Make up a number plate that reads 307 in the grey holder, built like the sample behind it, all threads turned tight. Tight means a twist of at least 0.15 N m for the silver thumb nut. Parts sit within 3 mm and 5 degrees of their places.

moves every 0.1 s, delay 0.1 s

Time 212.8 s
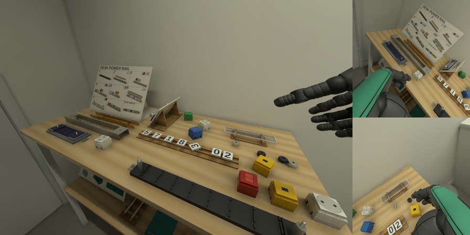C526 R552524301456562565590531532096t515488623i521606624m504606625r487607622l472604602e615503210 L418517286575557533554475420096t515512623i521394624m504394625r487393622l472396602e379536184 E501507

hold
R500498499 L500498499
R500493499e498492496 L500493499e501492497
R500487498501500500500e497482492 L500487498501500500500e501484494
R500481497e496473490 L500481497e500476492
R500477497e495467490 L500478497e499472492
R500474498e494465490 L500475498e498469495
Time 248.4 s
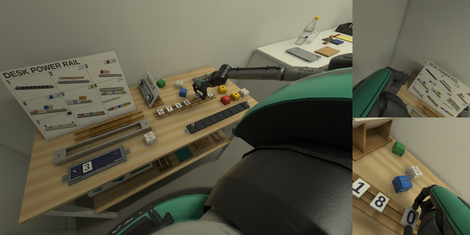C551 R531623387500600502454498589019t517523607i517569608m506544565r490541558l479541552e599542311 L380516258542557571591475466096t515512623i521394624m504394625r487393622l472396602e407523144 E466549

R456493464
R456494464500500501500e491506509
R456495464r500501499l500501500
R456495464501500501500
R457498463
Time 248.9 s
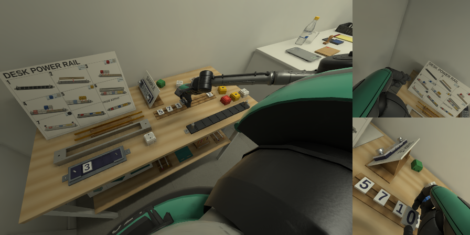C551 R507620367499600503454497589019t517523607i517569608m506545563r490542556l478542551e594546315 L380516258542557571591475466096t515512623i521394624m504394625r487393622l472396602e407523143 E466549

R457498463
R456498464500500500500
R456499464501500500500
R456499464
R457500463e461524514
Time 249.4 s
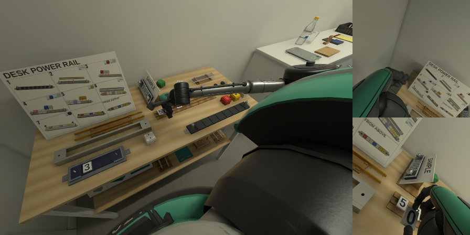C551 R485619348499600504455496589019t517523607i517569608m506545563r490542556l478542551e580558322 L380516258542557571591475466096t515512623i521394624m504394625r487393622l472396602e407523143 E466549

R457501463e457523512
R456501463501500501500e454523509
R456502463e451524505
R457503463e449523502
R457503464501500500500e448521498
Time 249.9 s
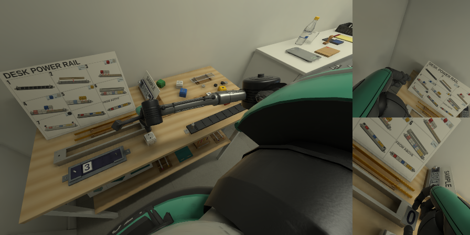C551 R463620330498600505455495589019t517523607i517569608m506545563r490542556l478542551e556569326 L380516258542557571591475466096t515512623i521394624m504394625r487393622l472396602e407523143 E466549

R457503464e447519494
R457504464e447517490
R457507463e448515486
R457508463501500501500e449513482
R458510464e451511479
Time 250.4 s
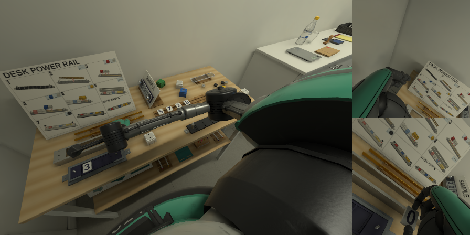C551 R441622311498600506455494589019t517523607i517569608m506545563r490542556l478542551e529578320 L380516258542557571591475466096t515512623i521394624m504394625r487393622l472396602e407523143 E466549

R460514466e455510476
R463517469e461508475
R474520478501499501500
R486520487
R496514495
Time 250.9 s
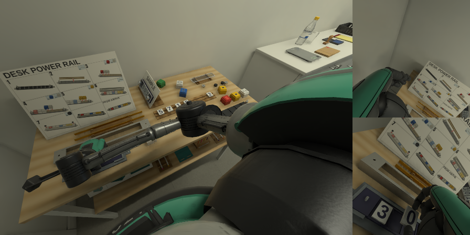C551 R424631297498600507455493589019t517523607i517569608m506545563r490542556l478542551e513582310 L380516258542557571591475466096t515512623i521394624m504394625r487393622l472396602e408523144 E466549

R499505499
hold
hold
hold
R500501500499500499500
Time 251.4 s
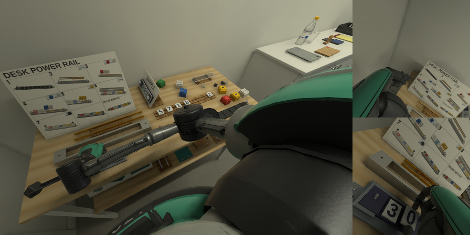C551 R423633296497600507454492589019t517523607i517569608m506545563r490542556l478542551e513582309 L380516258542557571591475466096t515512623i521394624m504394625r487393622l472396602e407523143 E466549

R501503501499501498500
R501505501498501496500
R501504501
R500503500
R500503500
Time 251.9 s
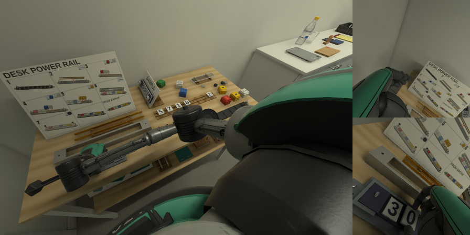C551 R424635297501600505455496589019t517523607i517569608m506545563r490542556l478542551e512583308 L380516258542557571591475466096t515512623i521394624m504394625r487393622l472396602e407523143 E466549

R500503500
R500500500
hold
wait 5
R500500499
R499500498
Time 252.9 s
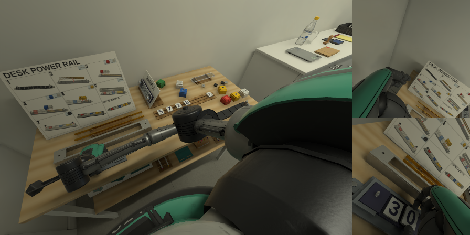C551 R423636297501600505455496589019t517523607i517569608m506545563r490542556l478542551e512583308 L380516258542557571591475466096t515512623i521394624m504394625r487393622l472396602e407523143 E466549

R499500497
hold
R500500500497500500500
R500500501494500501500
hold
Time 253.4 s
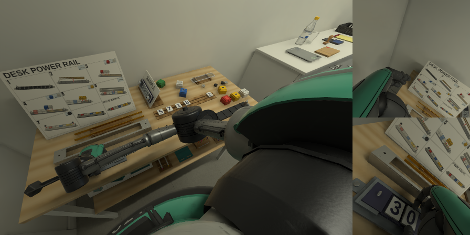C551 R423636296501600503455498589019t517523607i517569608m506545563r490542556l478542551e512583308 L380516258542557571591475466096t515512623i521394624m504394625r487393622l472396602e407523143 E466549

hold
R500500500
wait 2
Rt499503498i500497499
Rt500500499i500499500
Rt500499500i500501500
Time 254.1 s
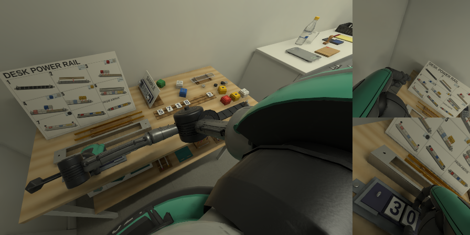C551 R423636296500600500455500589019t517523607i517570608m506545563r490542556l478542551e513583308 L380516258542557571591475466096t515512623i521394624m504394625r487393622l472396602e407523143 E466549

Rt500498500i500502500
Rt500497501i500503500
Rt500496500i500503500
Ri500504500
hold
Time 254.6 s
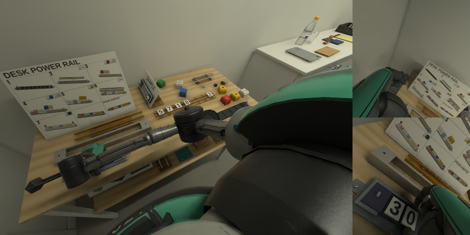C551 R423636296500600500455500589025t517518607i517573607m506545563r490542556l478542551e513583308 L380516258542557571591475466096t515512623i521394624m504394625r487393622l472396602e407523143 E466549

Ri499503500
hold
R502493502
R505481505
R513473515t499501500m500499503r500499502l500499502
R525473527i500499500m500499507r500499504l500499503
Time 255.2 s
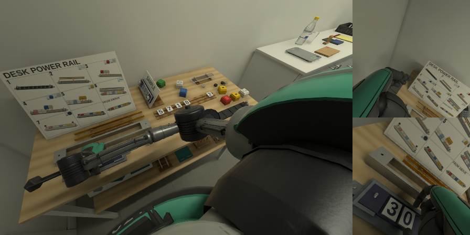C551 R425631297500600500455500589027t517518607i516576607m506545563r490542556l478542551e515582311 L380516258542557571591475466096t515512623i521394624m504394625r487393622l472396602e407523143 E466549

R535478539m500498507l501498505e538488528
R539484543m500500506r500499506l500499503e544486527
R540489545m500500505l501498504
R540492544499499499500r500499505
R541494544r500500502l501499503
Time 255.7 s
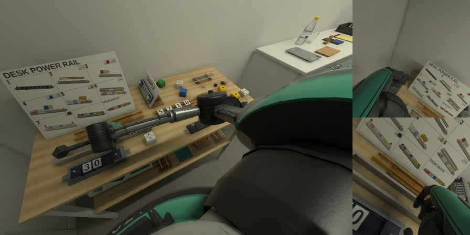C551 R442622317500600500455500589025t516519607i516575607m506543573r490540564l478539557e537576323 L380516258542557571591475466096t515512623i521394624m504394625r487393622l472396602e407523143 E466549

R541496544r500500502e549483511
R541498545e548481508
R540499545e546481504
R540501545e544482499
R541502544e542481497
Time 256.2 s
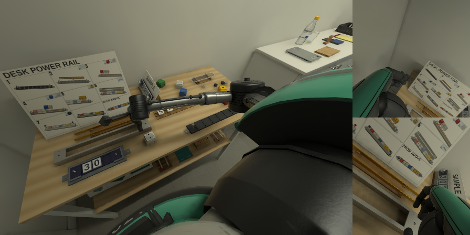C551 R463620339500600499454501589025t516519607i516575607m506543574r490540566l479539559e562567326 L380516258542557571591475466096t515512623i521394624m504394625r487393622l472396602e407523143 E466549

R541504544e538481495
R541505544
R540508544
R540511543501500500500
R534514536
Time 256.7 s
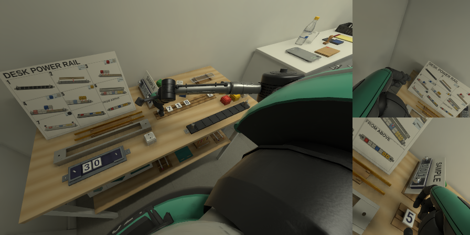C551 R481623359500600499454501589025t516519607i516575607m506543574r490540566l479539559e576560323 L380516258542557571591475466096t515512623i521394624m504394625r487393622l472396602e407523143 E466549

R525516526
R514514515
hold
hold
hold
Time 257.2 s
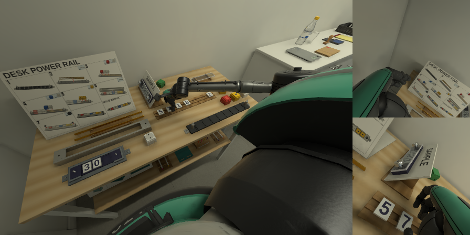C551 R492629371500600500454500589025t516519607i516575607m506543574r490540566l479539559e581558321 L380516258542557571591475466096t515512623i521394624m504394625r487393622l472396602e407523143 E466549

hold
R502506500
R504513500
R504517500
R502514499
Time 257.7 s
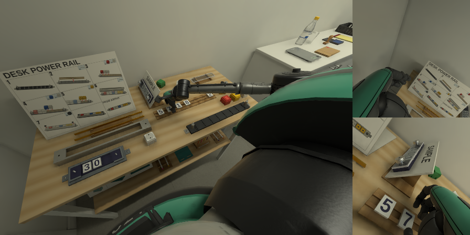C551 R493632371500600500454500589025t516519607i516575607m506543574r490540566l479539559e581559321 L380516258542557571591475466096t515512623i521394624m504394625r487393622l472396602e407523143 E466549

R500509499
R500503500
hold
hold
R500499500500501500500t501504500i501495500
R500500501
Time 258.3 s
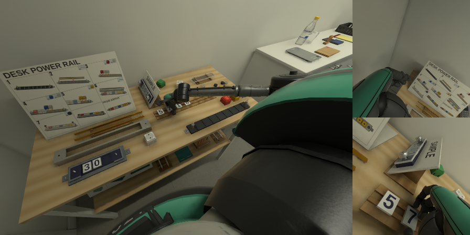C551 R493635371500600500454500589025t516519607i516575607m506543574r490540566l479539559e581560321 L380516258542557571591475466096t515512623i521394624m504394625r487393622l472396602e407523143 E466549

hold
Rt500501500i500495500
Rt500499500i500499500
Rt500502499i501497499m500500498r500500498l500501498
Rt500505498i501496498m500500497r500500497l501500497
R500499500m500500497l501500497
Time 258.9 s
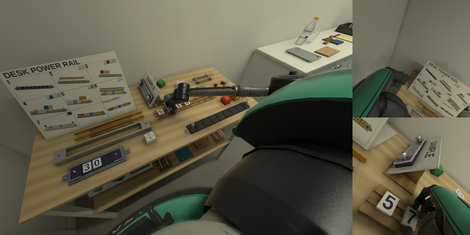C551 R493635371500600500455500589019t517522606i517569607m506543573r490540565l479539558e580560321 L380516258542557571591475466096t515512623i521394624m504394625r487393622l472396602e407523143 E466549

Rt500506498i500493498m500500497r500500497l501500498
R500498500t500506499m500500497r500500497l500500498
R498490498i501493498m500500497l500500498
R495480494m500500497r500500497l500500498
R484475482e498494504
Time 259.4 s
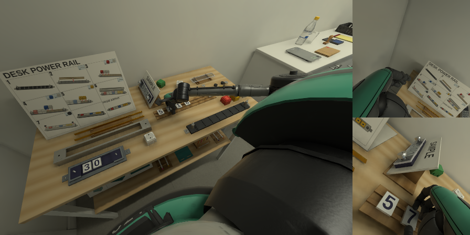C551 R493633371500600500455500589018t517523607i517569607m506543568r490540561l479539555e581559321 L380516258542557571591475466096t515512623i521394624m504394625r487393622l472396602e407523143 E466549

R473477470501500501500m500500497r500501497l500501498e492500505
R465482461e484508506
R462487458501500500500e478514506
R461491457501500500500m500501498r500501498l500501499e472516507
R462493457e469518506
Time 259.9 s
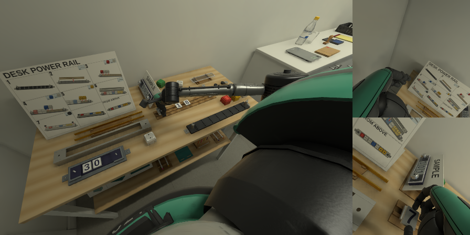C551 R478624354500600502455498589018t517523607i517569607m506543565r490541558l479540552e572563324 L380516258542557571591475466096t515512623i521394624m504394625r487393622l472396602e407523143 E466549

R462495457501500501500e465519504
R462497456m500501499r499502499l500501499e461520502
R462499456501500500500e458520500
R462501456501500500500e455520498
R462502457e454519495
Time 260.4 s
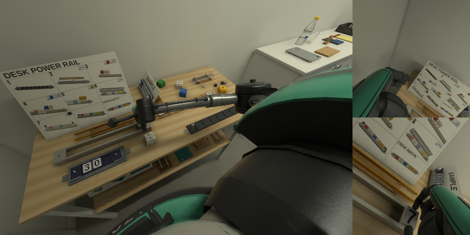C551 R459622332499600503455496589019t517523607i517569607m506545563r490543556l478542551e553573324 L380516258542557571591475466096t515512623i521394624m504394625r487393622l472396602e407523143 E466549

R462503457501500501500e453518491
R462505457502500501500e452516487
R463508457e453515483
R464511458e455514480
R467515461501499501500e460513478
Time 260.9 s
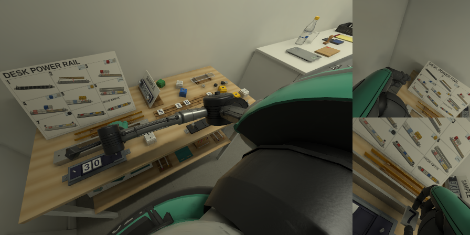C551 R440625311498600506455494589019t517523607i517569607m506545563r490543556l478542551e529581317 L380516258542557571591475466096t515512623i521394624m504394625r487393622l472396602e407523143 E466549

R477519472e473510482
R487519485
R495513495
R499505498500500500500
hold
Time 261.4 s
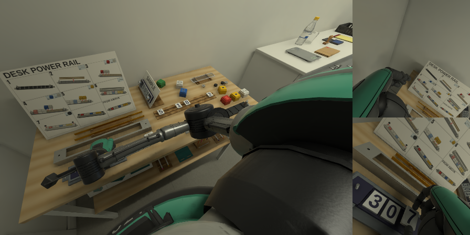C551 R431633301498600507455493589019t517523607i517569607m506545563r490543556l478542551e521585312 L380516258542557571591475466096t515512623i521394624m504394625r487393622l472396602e407523143 E466549

hold
R500500500
R500501500
R501504500
R501505500
R501506501499500500500
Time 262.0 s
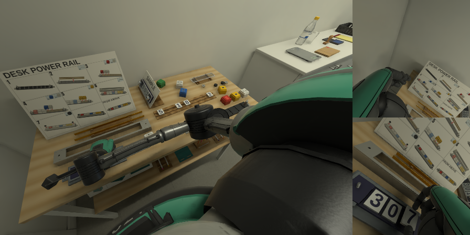C551 R431634300498600507455493589019t517523607i517569607m506545563r490543556l478542551e521585311 L380516258542557571591475466096t515512623i521394624m504394625r487393622l472396602e407523143 E466549

R501504501
R501503500
R500503500
R500504500
R500499500
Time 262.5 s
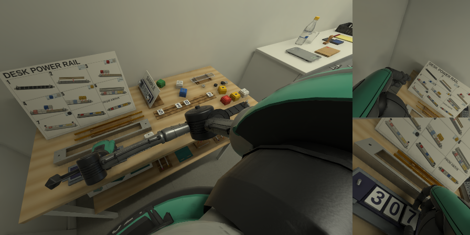C551 R431636301498600506455494589019t516523607i517569608m506545563r490543556l478542551e522585311 L380516258542557571591475466096t515512623i521394624m504394625r487393622l472396602e407523143 E466549

hold
hold
hold
R501500500
hold
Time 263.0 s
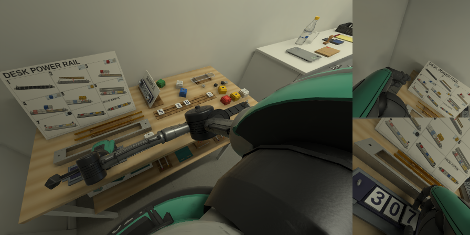C551 R431635301498600506455494589019t516523607i517569608m506545563r490543556l478542551e522585311 L380516258542557571591475466096t515512623i521394624m504394625r487393622l472396602e407523143 E466549

R500500500
R499500499
R499500498
R499500497
R500500498499500500500
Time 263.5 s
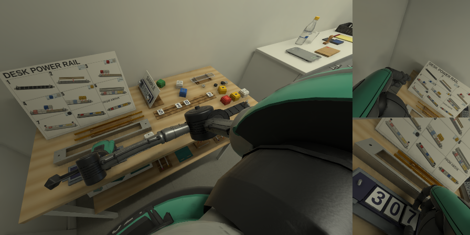C551 R431635300498600506455494589019t516523607i517569608m506545563r490543556l478542551e521586311 L380516258542557571591475466096t515512623i521394624m504394625r487393622l472396602e407523143 E466549

R500501500496500500500
R500501501495500501500
hold
hold
hold
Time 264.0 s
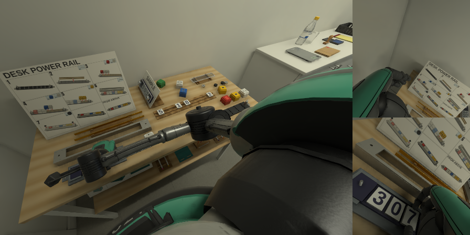C551 R431636300497600501455498589019t516523607i517569608m506545563r490543556l478542551e522586311 L380516258542557571591475466096t515512623i521394624m504394625r487393622l472396602e407523143 E466549

Rt501504498i501494498
Rt500502499i500498499
R501500500499500500500t500499500i500501500
hold
Rt499497500i500502500
R500500500t499497500i499503500
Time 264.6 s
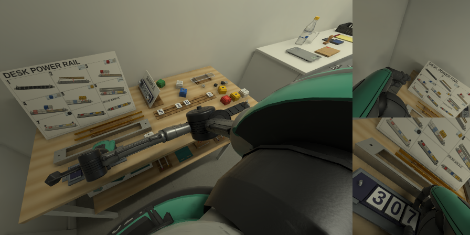C551 R431636300497600500455499589020t517522607i517570608m506545563r490543556l478542551e523586311 L380516258542557571591475466096t515512623i521394624m504394625r487393622l472396602e407523143 E466549

Rt499496500
Ri500502500
hold
Ri500502500
Rt500501500
R500495500500500499500
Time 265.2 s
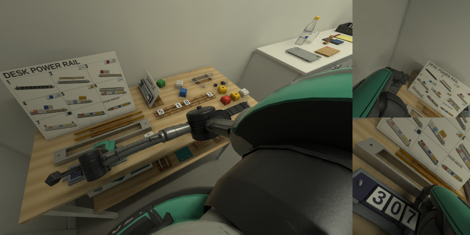C551 R431636300497600500455499589027t515518607i517574607m506545563r490543556l478542551e523586311 L380516258542557571591475466096t515512623i521394624m504394625r487393622l472396602e407523143 E466549

R500490500500500498500
R499485500500500498500m500499503r500499502l500499501
R499485500500500498500t501500500m500499506r501497503l501497503
R500489500r500499505l500499504
Rm500500506r500499503l501499503
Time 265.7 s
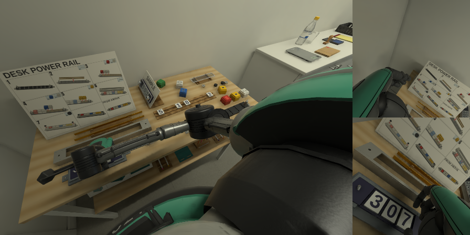C551 R431630300500600500455500589026t516519607i517575607m506544568r490541559l478540553e521584312 L380516258542557571591475466096t515512623i521394624m504394625r487393622l472396602e407523143 E466549

Rm500500506r499501505l501499506
Rr500499505
Rr500499505
R500495501t499496501i499504501m500500501r500500502
R500483501r500500501
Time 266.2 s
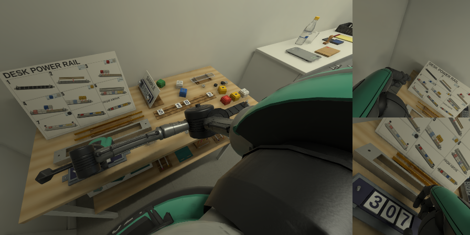C551 R431629300500600500455500589027t516518607i516576608m506544574r490540566l479539559e521584312 L380516258542557571591475466096t515512623i521394624m504394625r487393622l472396602e407523143 E466549

R503471507e500489510
R510464518t500499501
R518464531
R523469539
R526476545
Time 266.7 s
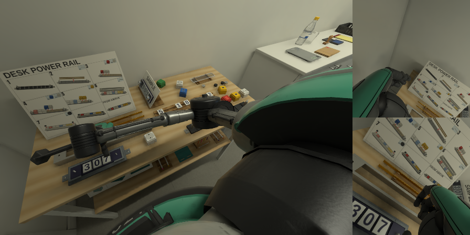C551 R437613311500600500455500589032t516515608i516579608m506544574r490540566l479539559e528578319 L380516258543557571591475466096t515512623i521394624m504394625r487393622l472396602e407523143 E466549

R527482547e536484518
R528486548e538483516
R528488548501500500500
R529491549
R529493549
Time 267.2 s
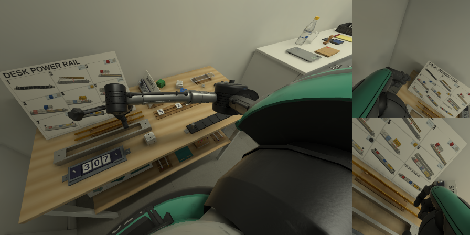C551 R451606335500600501454499589032t516515608i516579608m506544574r490540566l479539559e547571326 L380516258542557571591475466096t515512623i521394624m504394625r487393622l472396602e407523143 E466549

R529494549
R529495549501500500500
R529496550e530484501
R529497550
R529498550
